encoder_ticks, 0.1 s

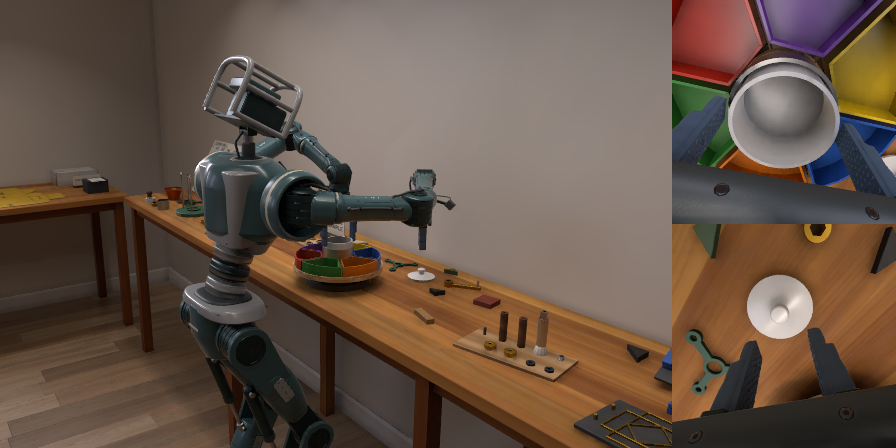R joints 86 25 -81 72 -96 95 86, 560 -143 979, 1 0 -100, -65 -76 0, 42. L joints 113 13 -106 113 107 -72 5, 331 -8 999, 0 0 -100, 100 0 0, 97. Torso joints 406. Base. Camera -768 -1517 1530, 57 79 -25, 81 -58 0
3022,2337,1121,2870,953,3129,3032,42,3333,2193,838,3338,3265,1230,2101,97,406,0,0,2048

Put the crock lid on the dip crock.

2987,2326,1106,2848,931,3089,3022,42,3333,2193,838,3338,3265,1230,2102,97,406,0,0,2048
